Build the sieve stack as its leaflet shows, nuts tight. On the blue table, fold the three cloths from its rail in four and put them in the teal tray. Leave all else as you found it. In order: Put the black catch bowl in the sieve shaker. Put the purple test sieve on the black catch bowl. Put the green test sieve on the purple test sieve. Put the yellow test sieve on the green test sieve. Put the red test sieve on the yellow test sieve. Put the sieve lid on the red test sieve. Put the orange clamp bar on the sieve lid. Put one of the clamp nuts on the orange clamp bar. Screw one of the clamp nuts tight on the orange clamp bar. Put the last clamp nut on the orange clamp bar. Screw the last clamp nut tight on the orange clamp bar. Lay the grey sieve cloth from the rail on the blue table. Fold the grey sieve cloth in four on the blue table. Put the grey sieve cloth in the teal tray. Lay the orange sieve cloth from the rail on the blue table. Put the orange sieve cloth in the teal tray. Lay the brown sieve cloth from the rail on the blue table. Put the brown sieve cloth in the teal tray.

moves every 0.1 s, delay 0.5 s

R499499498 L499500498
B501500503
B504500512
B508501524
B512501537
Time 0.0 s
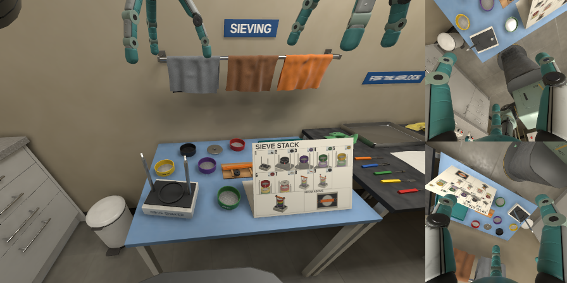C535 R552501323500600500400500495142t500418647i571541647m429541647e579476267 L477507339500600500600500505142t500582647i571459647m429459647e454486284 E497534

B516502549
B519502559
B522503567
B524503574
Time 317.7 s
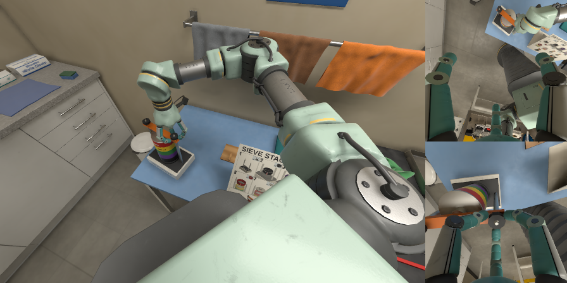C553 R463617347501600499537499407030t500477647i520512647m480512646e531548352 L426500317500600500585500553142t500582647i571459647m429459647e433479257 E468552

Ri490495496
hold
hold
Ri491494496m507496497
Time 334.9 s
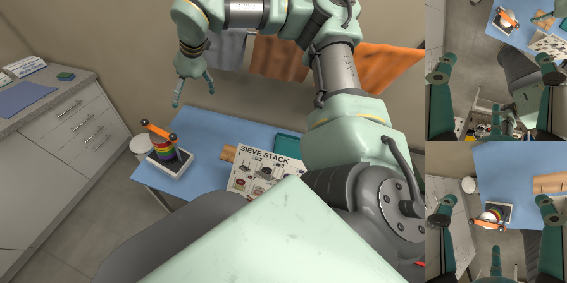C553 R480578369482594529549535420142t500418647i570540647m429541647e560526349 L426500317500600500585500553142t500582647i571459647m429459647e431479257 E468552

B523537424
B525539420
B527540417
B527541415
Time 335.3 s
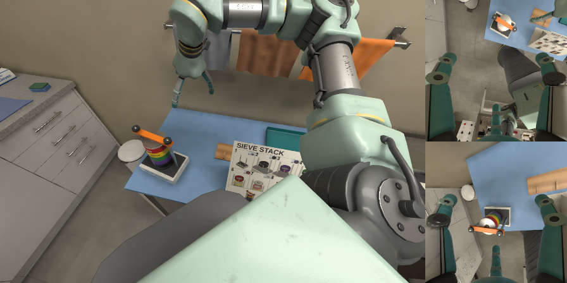C553 R480578369482594529549534420142t500418647i570541647m429541647e560526349 L425500317500600500585500553142t500582647i571459647m429459647e432479257 E468552

B527541415
B526541417
B525539420
B524537424
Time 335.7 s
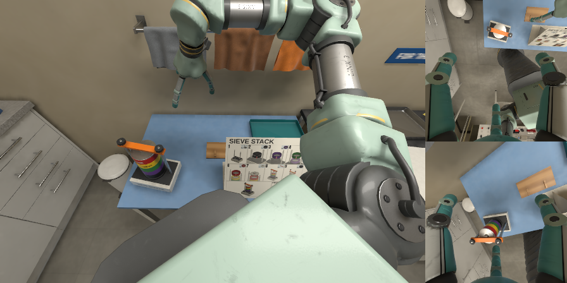C553 R480578369482594530549535420142t500418647i570541647m429541647e561526349 L426500317500600500585500553142t500582647i571459647m429459647e432479258 E468552

B522534430
B519530437
B516526446
B514522455
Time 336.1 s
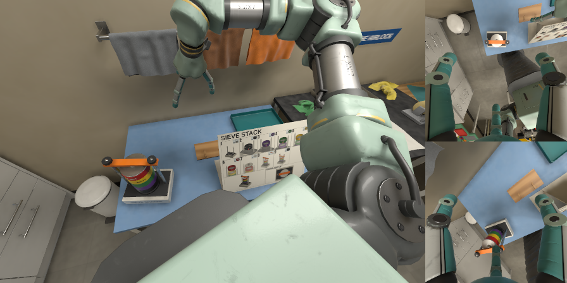C553 R481578369482594529549534420142t500418647i570541647m429541647e562527349 L426500317500600500585500553142t500582647i571459647m429459647e433479258 E468552

B511518465
B507512475
B503507486
hold
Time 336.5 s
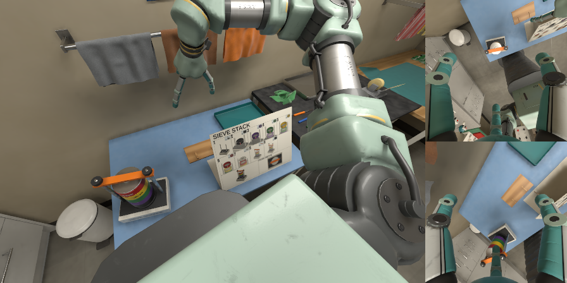C553 R481578369482594529549534420142t500418647i570541647m429541647e562526349 L426500317500600500585500553142t500582647i571459647m429459647e433479257 E468552

hold
hold
hold
hold
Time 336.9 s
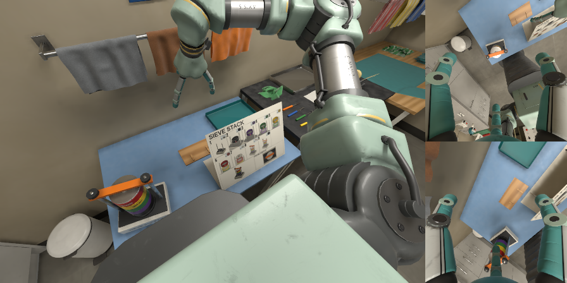C553 R481578368482594529549534420142t500418647i570541647m429541647e563526348 L426500317500600500585500553142t500582647i571459647m429459647e433479257 E468552

hold
hold
hold
hold
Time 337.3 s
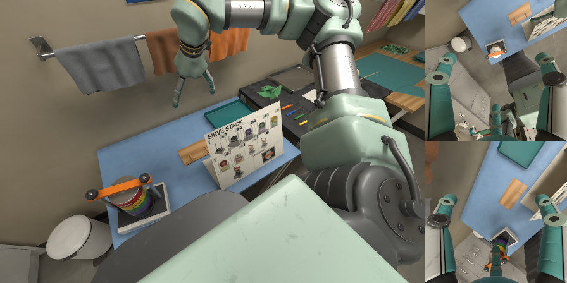C553 R480578369482594530549535420142t500418647i570541647m429541647e561526349 L426500317500600500585500553142t500582647i571459647m429459647e432479257 E468552

hold
hold
hold
E508494
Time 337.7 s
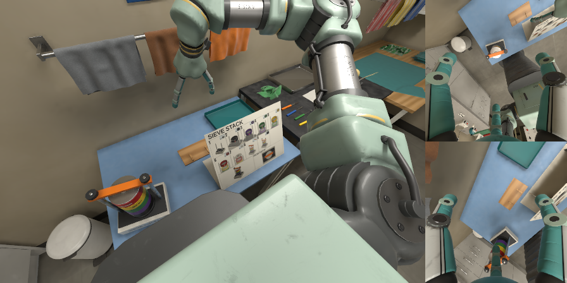C553 R481578369482594529549534420142t500418647i570541647m429541647e561526348 L426500317500600500585500553142t500582647i571459647m429459647e432479257 E468552

E533475
E566451
E595429
E607420
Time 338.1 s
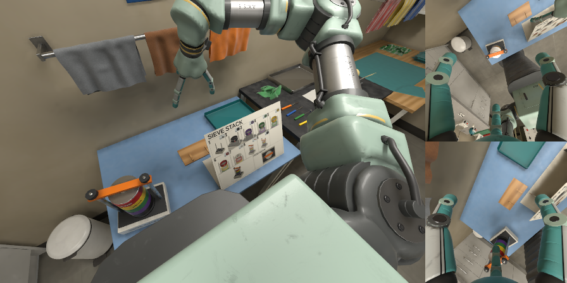C553 R480578369482594529549535420142t500418647i570541647m429541647e561526349 L426500317500600500585500553142t500582647i571459647m429459647e432479257 E468552

E597427
E568449
hold
hold
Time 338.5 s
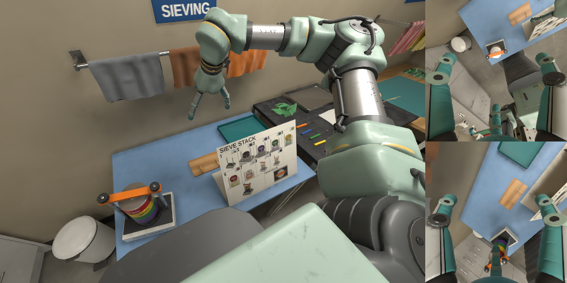C544 R509581368488594532532534412142t500418647i570541647m429541647e584529332 L445503329500600500594500535142t500582647i571459647m429459647e439482269 E480543

hold
hold
hold
hold
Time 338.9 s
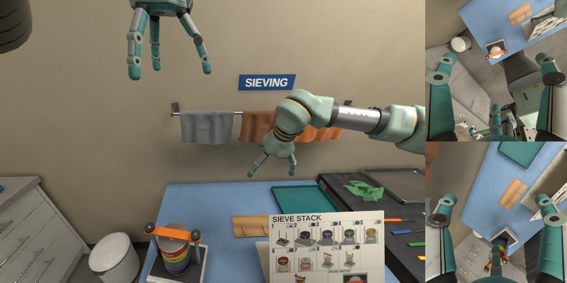C530 R555587356500594535500535406142t500418647i570541647m429541647e613535297 L481509339500600500600500502142t500582647i571459647m429459647e456488285 E499529

R497495502501500500500t500501500i499500500m501499500 L498503501501497499500t500498500i499501500m501501500
R495490505t500505502i492496503m508496503 L497506507502493498500t500494502i492505503m508505503
R491484510503500500500t500503500i497498500m503499500 L497511514504489496500t500497500i497502500m503502500
R489481513503500500500t500508502i489494503m510494503 L496513519505486495500t500492502i489506503m511506503
R488479515504500500500t500520503i474485504m526485504 L497515521506484494500t500480503i474515504m526515504
R488478515504500499500t500501498i499500498m500499498 L497514522507483493500t500498499i499500499m501500499
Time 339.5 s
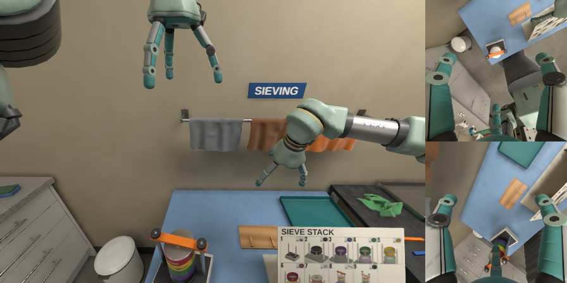C529 R557587354500594535499535406142t500418647i570541647m429541647e615535295 L483509340500600500600500500142t500582647i571459647m429459647e457488286 E500528

R489477515504500499500t500496497i506503496m494503496 L499514521507483493500t500503497i505497496m495497496
R489478515504500500500t500494497i509505496m491505496 L499513521507483493500t500506498i507496497m493496497
R489478515503500500500t500502499 L499514521506483493500t500485501i482511500m518511500
R489478515504500500500t500511501i488493501m512494501 L498514522506483494500t500495500i498501499m501501499
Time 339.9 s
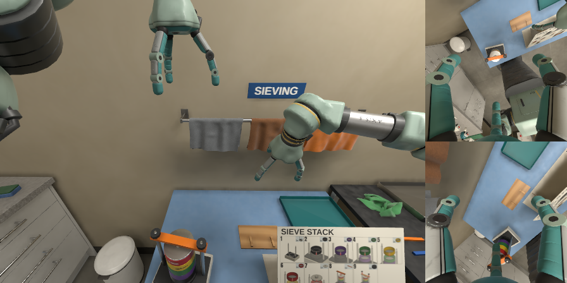C529 R555582359500593537499537407129t500426649i562536649m438536649e611533297 L483513346504600504599496513129t500574648i562464649m438464649e451490290 E500528

R488477515504500500500t500505500i498499500m501499500 L499514522506483494500t500494499i500500499m500500499
R488478515504500500500t500507500i495497501m505497501 L498514522506483494500t500502498i506496498m494496498
R488478515504500500500t500518500i481489500m519489500 L499514522506483494500t500497500i493504500m507504500
R489478515504500500500t500501500i499499499m501500499 L498514522506483493500t500499499i499500499m501500499
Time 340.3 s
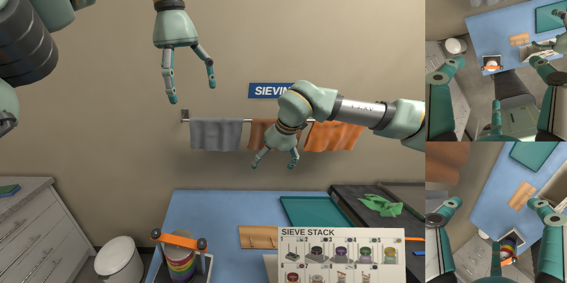C529 R551575364501591541499541409125t500428647i560535647m439535647e607529299 L483518354510599513594486532122t500571647i559466648m441466648e444494293 E500528

R489477515504500500500t500498499i503502498m498501498 L498514522506483494500t500492500i494504500m506504500
R489478515504500500500t500498499i500500498m501500498 L498514522506483494500t500483499i484509499m516509499
R489478515504500500500t500500499i501501499m500500499 L499514522507483494500t500498500i497502500m503502500
R489478516504500500500t500507500i492495500m507496500 L499514522507483494500t500491499i486508498m514508498
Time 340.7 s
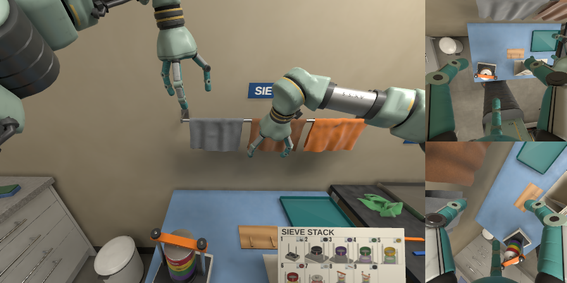C529 R548568370501589545499545411109t500437647i554531648m445532648e601525301 L483523363513597522584477549110t500563647i554469647m445469647e439498297 E500528

R489478516504500500500t500517499i481489498m519489498 L499514522507483494500t500505500i506496500m494496500
R488478515504500499500t500504500i495497500m505497500 L499514522506483494500t500502500i504498500m496498500
R488480515504500499500t500513498i485491497m516491497 L499514522506483493500t500501500i505497500m495497500
R488482516504500500500t500498501i507504501m494503501 L499514522506483494500t500499500i500500499m500500499
